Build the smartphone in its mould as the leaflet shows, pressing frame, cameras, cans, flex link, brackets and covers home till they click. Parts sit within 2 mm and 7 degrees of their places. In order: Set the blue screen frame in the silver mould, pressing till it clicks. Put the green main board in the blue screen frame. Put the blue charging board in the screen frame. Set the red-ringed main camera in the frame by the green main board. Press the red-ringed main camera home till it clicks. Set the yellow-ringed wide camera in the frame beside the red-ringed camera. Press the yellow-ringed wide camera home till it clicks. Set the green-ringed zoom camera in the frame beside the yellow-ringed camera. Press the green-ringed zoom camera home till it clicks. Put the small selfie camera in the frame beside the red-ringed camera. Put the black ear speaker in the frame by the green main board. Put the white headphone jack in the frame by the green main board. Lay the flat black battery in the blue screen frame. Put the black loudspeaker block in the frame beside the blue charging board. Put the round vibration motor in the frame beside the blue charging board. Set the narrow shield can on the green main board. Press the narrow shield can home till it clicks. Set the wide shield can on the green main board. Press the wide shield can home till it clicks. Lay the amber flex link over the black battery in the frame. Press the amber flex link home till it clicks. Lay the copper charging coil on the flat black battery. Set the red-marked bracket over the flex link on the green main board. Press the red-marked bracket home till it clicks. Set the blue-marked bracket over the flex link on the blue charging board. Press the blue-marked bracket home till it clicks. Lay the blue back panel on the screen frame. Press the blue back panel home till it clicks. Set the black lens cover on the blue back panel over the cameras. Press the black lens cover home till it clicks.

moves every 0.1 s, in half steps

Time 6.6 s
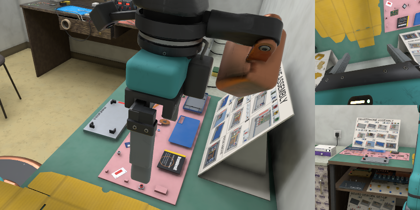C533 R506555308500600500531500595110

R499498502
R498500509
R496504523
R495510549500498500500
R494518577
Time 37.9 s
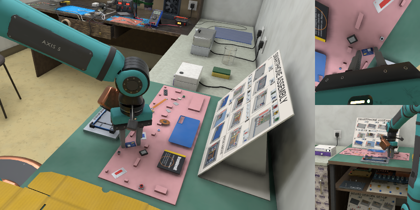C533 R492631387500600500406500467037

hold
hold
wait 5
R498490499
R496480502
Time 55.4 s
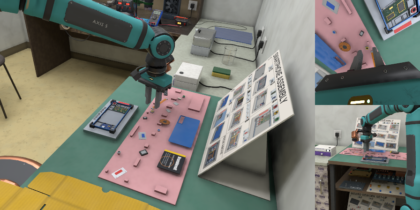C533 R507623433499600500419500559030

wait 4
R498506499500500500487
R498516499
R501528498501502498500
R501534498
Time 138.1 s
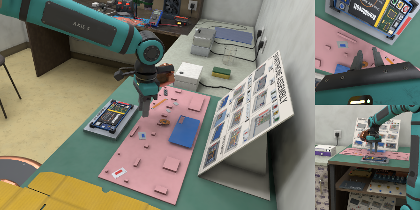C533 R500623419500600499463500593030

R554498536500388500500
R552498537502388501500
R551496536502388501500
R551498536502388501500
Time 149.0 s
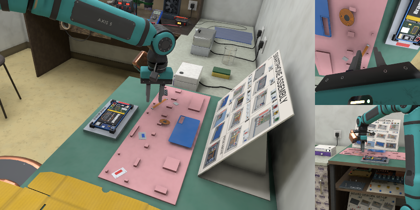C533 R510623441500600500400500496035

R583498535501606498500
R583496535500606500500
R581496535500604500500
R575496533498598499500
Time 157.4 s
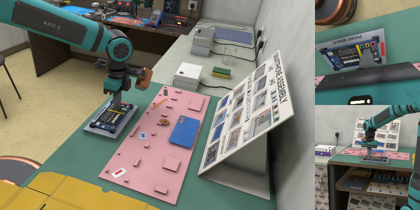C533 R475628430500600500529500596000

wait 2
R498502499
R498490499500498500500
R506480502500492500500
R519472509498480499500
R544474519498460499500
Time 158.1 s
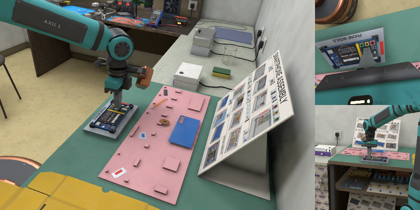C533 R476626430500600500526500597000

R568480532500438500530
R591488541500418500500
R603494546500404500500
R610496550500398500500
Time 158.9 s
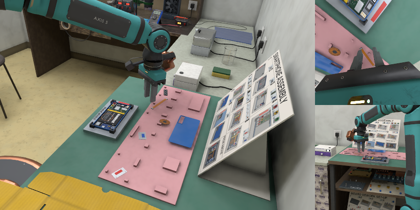C533 R506623444500600499437501578030

R560498528503442500500
R534498516
R515496507500484500500
R504496501
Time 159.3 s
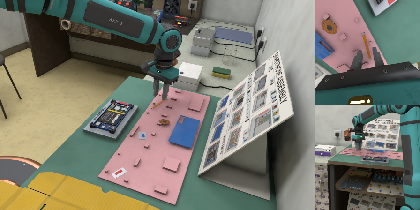C533 R514624448500600500420500560030

hold
hold
hold
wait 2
R498508499500500500484
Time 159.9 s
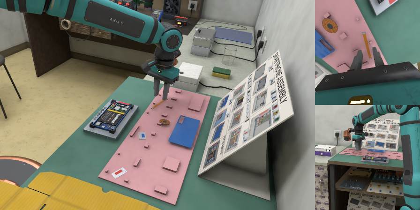C533 R515623448500600499420500559030

R497518500
R497532500
R497538500
R498534499501500498500
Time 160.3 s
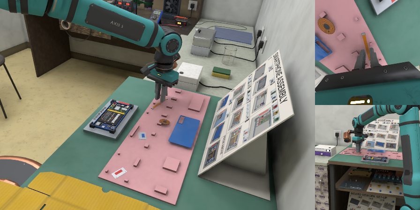C533 R514628448500600499419500559014

R498526499
hold
hold
hold
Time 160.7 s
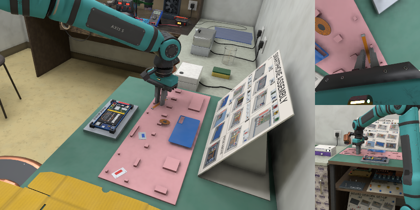C533 R515631448500600500419500559014

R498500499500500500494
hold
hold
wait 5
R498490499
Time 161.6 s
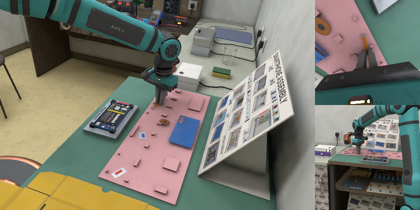C533 R515631448500600500419500559008

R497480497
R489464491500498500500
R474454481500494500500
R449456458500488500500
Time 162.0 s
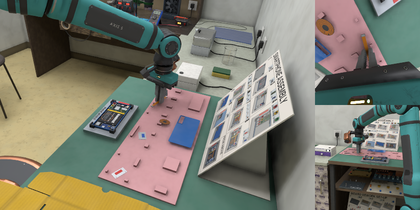C533 R514628447500600500419500559008

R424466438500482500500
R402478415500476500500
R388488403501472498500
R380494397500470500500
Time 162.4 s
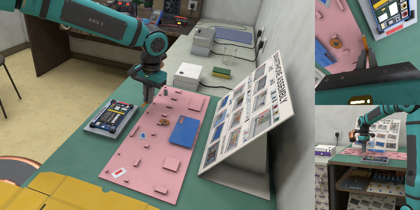C533 R501623436500600500413500549008

R377498397500470500500
R385500404500472500500
R397504414500474500500
R421508435500480500500
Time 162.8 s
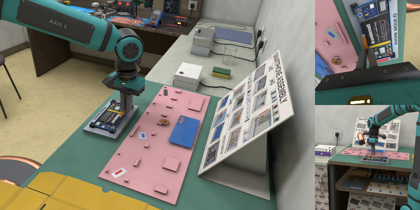C533 R483624420501600501406500535008

R446508456
R471506475499494502500
R486502488
R494500495
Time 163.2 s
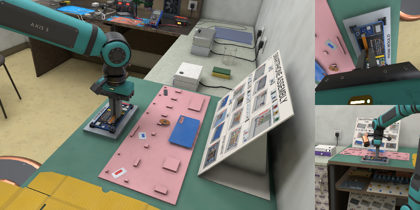C533 R476625415500600501404500529008

hold
hold
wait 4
R497502500
R499506502
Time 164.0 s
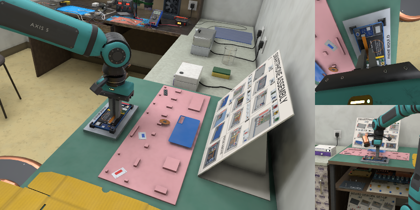C533 R476625415500600500404500529008

R499510502
R499510502501500498500
R497508500
hold
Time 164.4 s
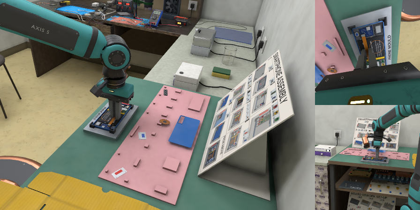C533 R476627415500600501404500529008

hold
R498498499
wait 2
R498498499500500500504
hold
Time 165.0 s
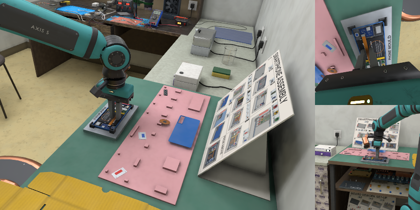C533 R476627415500600501404500529012

R498496499
R497492500
R497488500
R497486500
R498488499
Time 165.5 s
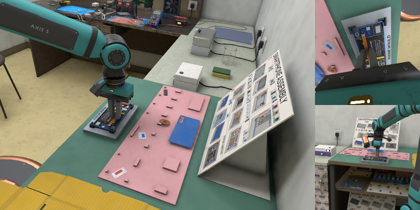C533 R476626415500600501404500529012

hold
R498494499
hold
hold
hold
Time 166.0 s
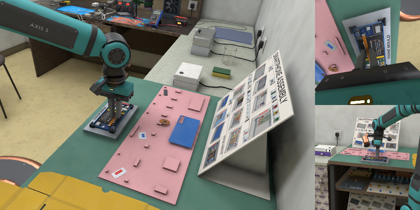C533 R476625415500600501404500529012

hold
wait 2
R500498503500518500540
R500498506500538500500
R502498510499568502500
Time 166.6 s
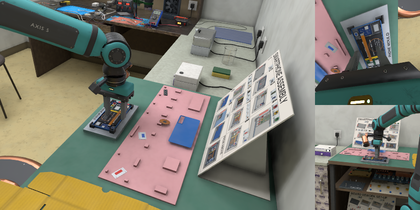C533 R476625415500600501408500540052

R503498515499590502500
R504498517497606500500
R506500518497612500500
R506500518497614500500
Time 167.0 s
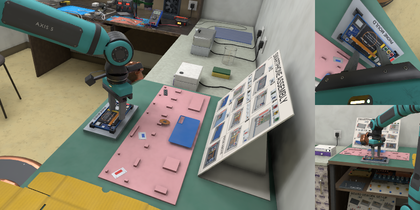C533 R477625418500600499443500582052

R504498520497614497500
R503498518497614497500
R503496518497612497500
R504498514497598497500
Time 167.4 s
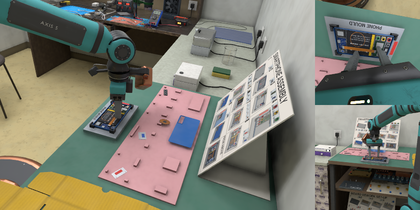C533 R478626421499600498493502600052

R502498513498580499500
R501504508498550499500
R499510504
R499518502
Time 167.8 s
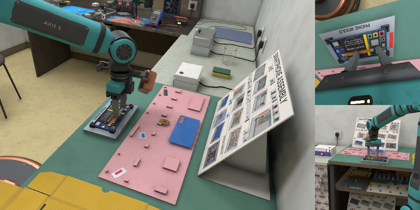C533 R479627422499600497528503596052

R498524499
R498524499500502500500
R498526499
R498528499
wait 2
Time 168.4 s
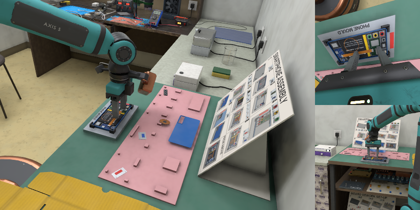C533 R479627422500600498529502596052

hold
R498508499
R501490498499498502500
R510480498499490502500
R524472497496478502500
R548472494495454503500
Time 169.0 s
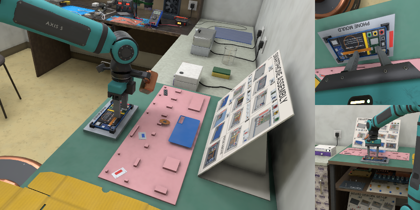C533 R480626422499600497525503597052

R572478490493432508500
R595486487492412512500
R610492486493400515500
R615494486494396516500
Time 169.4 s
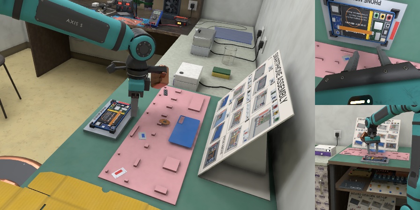C533 R493623421496600492484507598052

R615494486494394519500
R611496485494398519500
R602498485497404519500
R580500487497424516500
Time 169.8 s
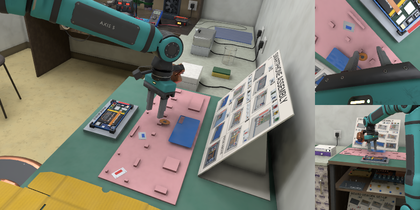C533 R509623419492599486438506579052

R556500490498446511500
R531500495499468507500
hold
hold
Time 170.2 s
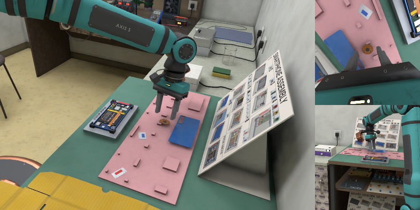C533 R519623418490598483417502556052

hold
hold
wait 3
R497506497500500500491
R495516496
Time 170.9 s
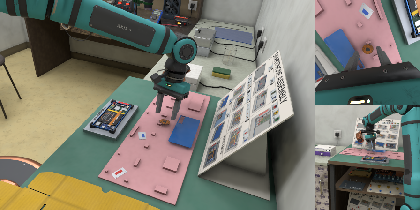C533 R519623418490598483417501556052

R495528493
R494534492
R494530492
R495522493501502498500
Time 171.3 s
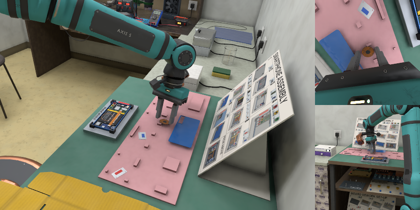C533 R518629417490598483417501556043

hold
hold
R497498500500500500500
R497498500
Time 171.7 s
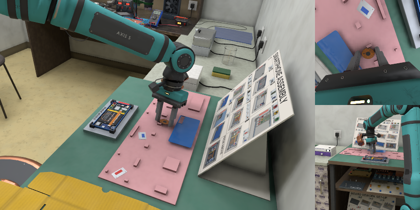C533 R518630417490598483417501556043

hold
hold
R498496499500500500492
hold
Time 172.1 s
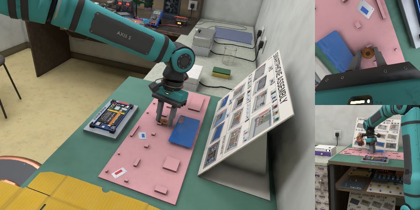C533 R518630417490598483417501556037

hold
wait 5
R497488500
R496476502
R486462504500510497500
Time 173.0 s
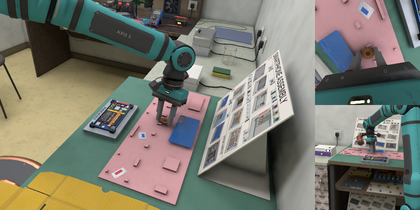C533 R518629417490598483417501556037

R469454505502524494500
R434460504502548489500
R399470500505570485500
R371484497504590483500
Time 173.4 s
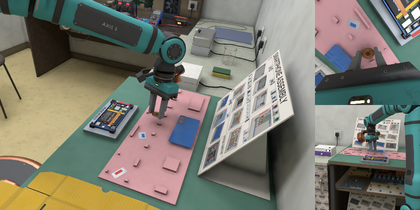C533 R510623417491599486430504572037

R355492494507602482500
R346498494509608484500
R345500493510608485500
R352502494510604488500
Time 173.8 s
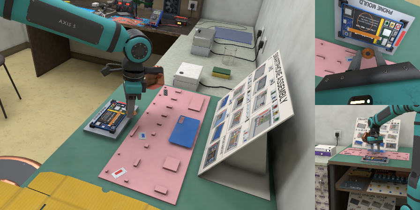C533 R485623417496600495487505599037

R366506493509594489500
R396510495508574494500
R427510495505550497500
R460508497503528500500
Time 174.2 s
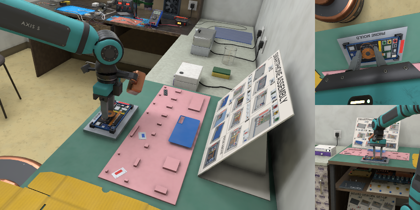C533 R469625416498600500526500597037

R482504500
hold
hold
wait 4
R498502499
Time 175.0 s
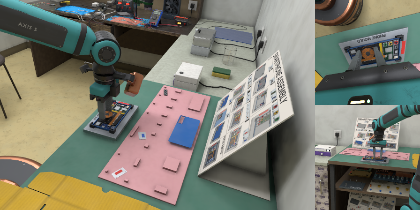C533 R468625416498600500529500596037

R498506499
R498510499
R498510499
hold
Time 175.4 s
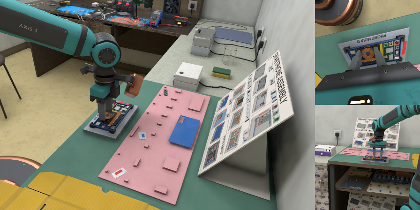C533 R468626416498600500529500596037

R497504500
R497500500
hold
hold
R498498499500500500504
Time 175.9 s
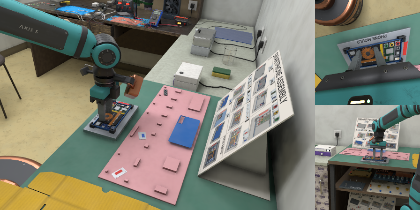C533 R468627416498600500529500596037

hold
hold
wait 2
R497494500
R497490500
